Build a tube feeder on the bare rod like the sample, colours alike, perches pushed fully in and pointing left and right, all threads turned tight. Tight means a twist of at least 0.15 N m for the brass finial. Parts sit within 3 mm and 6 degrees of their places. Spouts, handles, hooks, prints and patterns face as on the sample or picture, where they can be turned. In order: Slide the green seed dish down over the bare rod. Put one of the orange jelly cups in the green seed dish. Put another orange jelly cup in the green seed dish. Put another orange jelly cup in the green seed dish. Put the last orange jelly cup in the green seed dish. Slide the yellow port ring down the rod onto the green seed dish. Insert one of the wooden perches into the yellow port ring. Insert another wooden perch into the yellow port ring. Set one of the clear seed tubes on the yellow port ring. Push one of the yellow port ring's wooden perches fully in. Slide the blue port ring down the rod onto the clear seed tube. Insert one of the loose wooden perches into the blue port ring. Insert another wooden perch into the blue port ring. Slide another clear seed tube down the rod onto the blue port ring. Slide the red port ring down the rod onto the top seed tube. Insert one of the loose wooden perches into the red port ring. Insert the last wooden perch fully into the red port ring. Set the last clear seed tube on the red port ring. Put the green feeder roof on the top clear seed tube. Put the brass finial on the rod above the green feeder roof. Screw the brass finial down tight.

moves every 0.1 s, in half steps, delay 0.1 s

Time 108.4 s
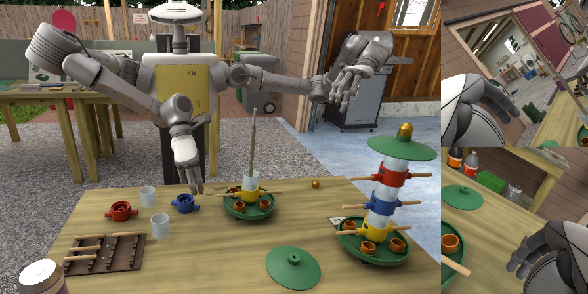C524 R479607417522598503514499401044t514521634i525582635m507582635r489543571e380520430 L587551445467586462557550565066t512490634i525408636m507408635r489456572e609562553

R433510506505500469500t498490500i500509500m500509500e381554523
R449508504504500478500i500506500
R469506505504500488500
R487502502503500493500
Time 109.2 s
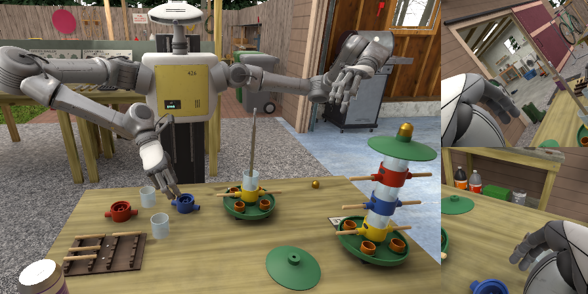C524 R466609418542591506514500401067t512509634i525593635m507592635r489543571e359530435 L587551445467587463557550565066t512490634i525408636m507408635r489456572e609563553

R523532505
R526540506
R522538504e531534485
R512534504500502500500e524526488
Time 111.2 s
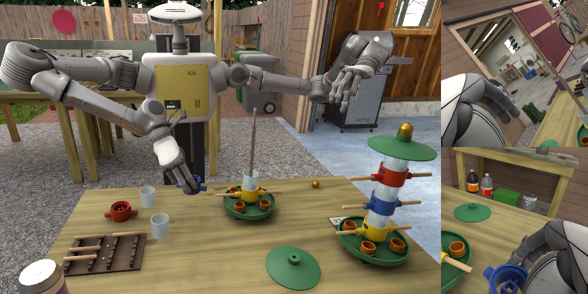C524 R480600419541591510524500403046t513518634i525581635m506581635r489543565e370522433 L587552445467587463557550565066t512490634i525408636m507408635r489456572e609563553

R534394500500486500500t502527494i499486497r500501497e519412521
R534396500500486500500t502527494r500501497e523412525
R536396502500484500500t502527494
R537394503500484500500t502527494r500501498
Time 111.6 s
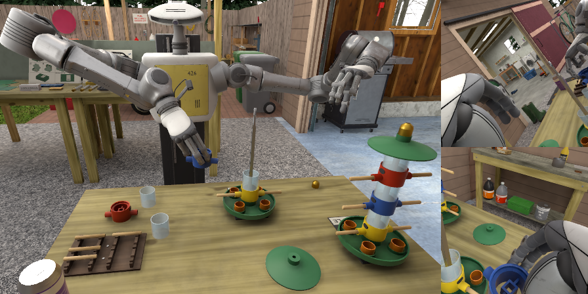C524 R488577419540591515534501406046t513518634i526581635m507581635r489545562e374502438 L587551445467587463557550565066t512490634i525408636m507408635r489456572e609562553

R537394501498486501500t502527494
R534396500497486500500t502527494r500502499e530422540
R536398502499486498500t502527494
R536398502500486500500t502527494
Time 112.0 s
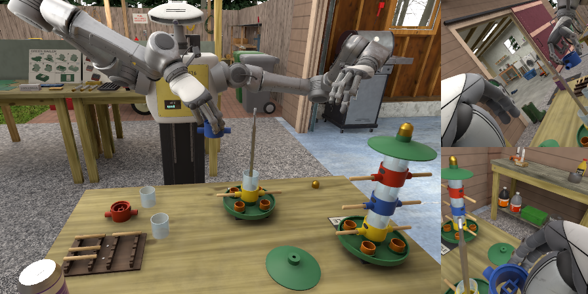C524 R496555419538591519545500411046t513518634i526581635m507581635r489547560e380485447 L587551445467587463557550565066t512490634i525408636m507408635r489456572e609562553

R538404502500486500500t502527494
R541414503500488500500t502527494
R551442503500492500500t502527494e552480508
R561470503t502527494e565492498
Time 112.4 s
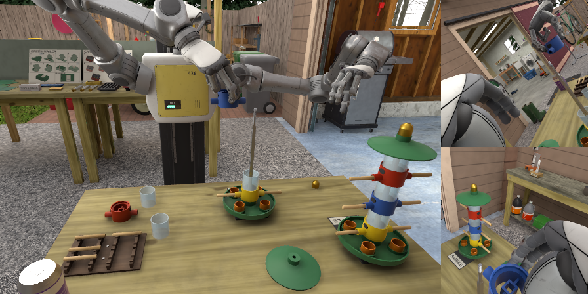C524 R506537419536591523553501415046t513518634i526581635m507581635r489547560e388477452 L587551445467587462557550565066t512490634i525408636m507408635r489456572e609562553

R568490503t502527494e571502494
R568502503499500498500t502527494e570506492
R546514502t502527494e553508492
R521522502t502527494
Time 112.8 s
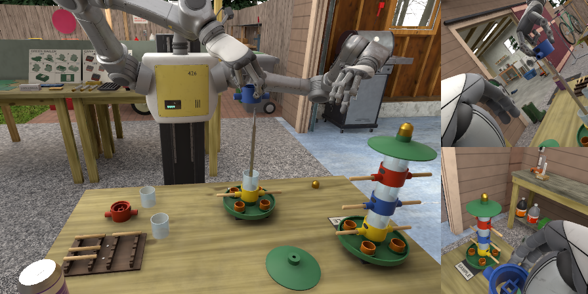C524 R521538419535591523553500415046t513518634i526581635m507581635r489547560e402477451 L587552445467587463557550565066t512490634i525408636m507408635r489456572e609562553

R504516502t502527494
Rt502527494
Rt502527494
Rt502527494
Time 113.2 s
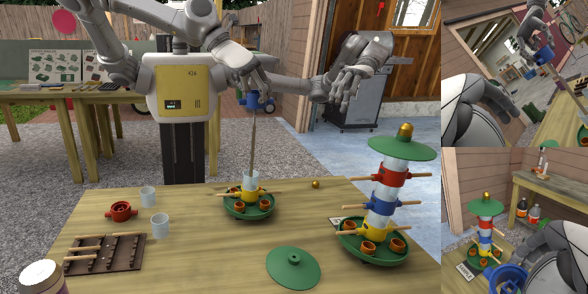C524 R521540419536591522553500415046t513518634i526581635m507581635r489547560e403478450 L587551445467587462557550565066t512490634i525408636m507408635r489456572e609562553

Rt502527494
Rt502527494
Rt502527494
Rt502527494
Rt502527494
R497498502t502527494
Rt502527494
Rt501527494
R497498502500498500500t501527494
R497502502500496503500t501527494
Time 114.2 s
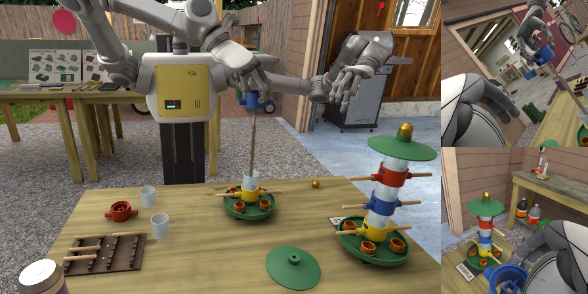C524 R521540419536591523553500415046t513518634i526581635m507581635r489547560e403478450 L587551445467587462557550565066t512490634i525408636m507408635r489456572e609562553

R497508502t501527494
R497518502t501527494
R497528502t501527494
R497536502t501527494
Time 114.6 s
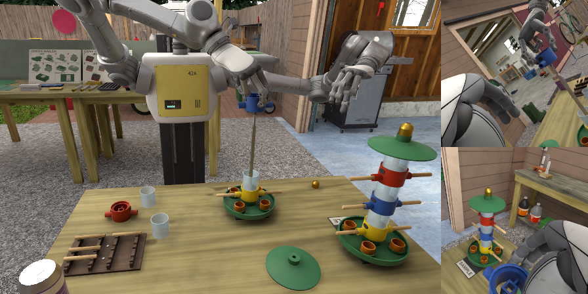C524 R521544420534591523554501416046t513518634i526581635m507581635r489547560e403479449 L587551445467587462557550565066t512490634i525408636m507408635r489456572e609562553

R497544502t501527494
R497548502t501527494e511520485
R497558502t501527494e513526481
R497572502t501527494e511542470
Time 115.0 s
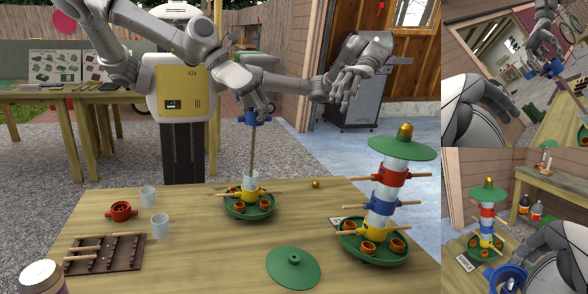C524 R521555420534591523554501416046t513518634i526581635m507581635r489547560e405483445 L587551445467587462557550565066t512490634i525408636m507408635r489456572e609562553

R497584502t501527494e508560460
R496590501t501527494e508572455
R497592502t501527494e508580455
R497592502t501527494e507584458
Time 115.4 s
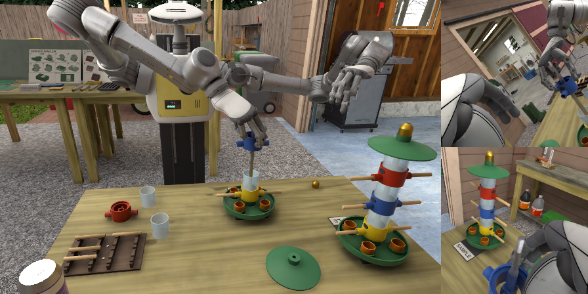C524 R521575420534591523554501416046t513518634i526581635m507581635r489547560e405498437 L587551445467587462557550565066t512490634i525408636m507408635r489456572e609562553

R497582502t501527494m500487497e506576467
R497564502t501527494
R497544502t501527494
R497530502t501527494m499487496
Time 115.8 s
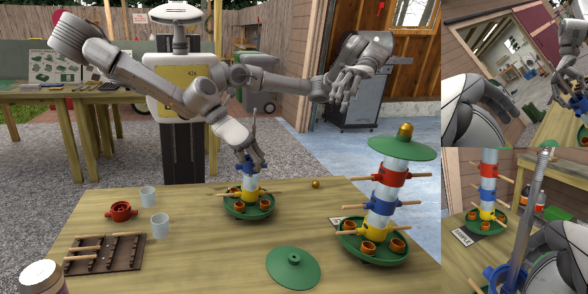C524 R521589420534591523554501416046t513518634i526581635m508581635r489547560e406511431 L587551445467587463557550565066t512490634i525408636m507408635r489456572e609562553

R497518502t501527494
Rt501527494
Rt501527494
Rt501527494
Rt501527494
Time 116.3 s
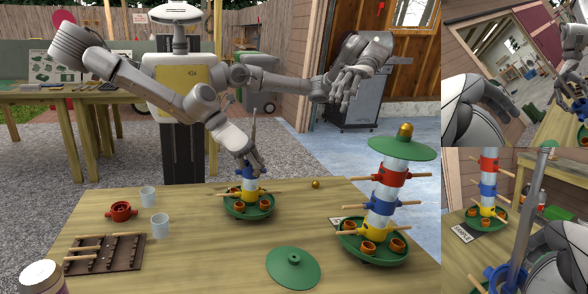C524 R521592420535591523554500416047t513518634i526581635m507581635r489547560e406514430 L587551445467587462557550565066t512490634i525408636m507408635r489456572e609562553

Rt500514498i499493499m500493499
R498500501t500501500i500499500m500499500
R498498501t500499500i500501500m500501500
hold
Rt500500499i500501500m500501500
Rt500499500i500501500m500501500
Rt499496500i500505500m500505500
Rt499493500i500508500m500508500r500498505
Ri499507500m500507500
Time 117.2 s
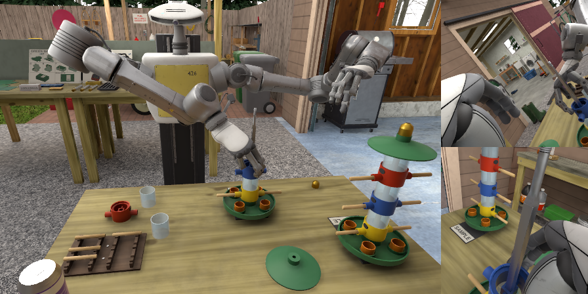C524 R521592420534591523554501416059t512512634i526588635m507588635r489546562e406514430 L587551445467587462557550565066t512490634i525408636m507408635r489456572e609562553

R496496501t500497500r500499506
R490484497r500499506
R480472489i500501500r500499505
R456474475
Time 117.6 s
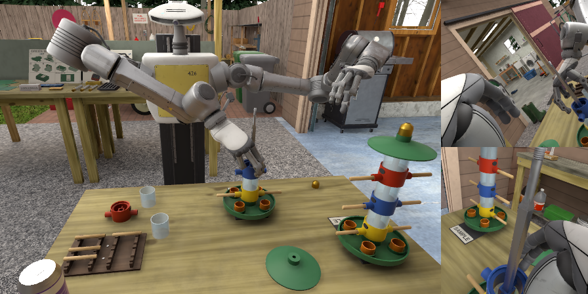C524 R518588418535591523554500416066t512509634i525591635m507591635r489544570e404511431 L587551445467587462557550565066t512490634i525408636m507408635r489456572e609562553

R432484462500502503500t500502500i500498500m500499500r500499502e449476507
R417500456497506507500t501506500i500495500m500495500e447480508
R415514460496510508500t501509500i500492500m500492500e451488507
R414524465495512511500t502510500i500490500m500490500
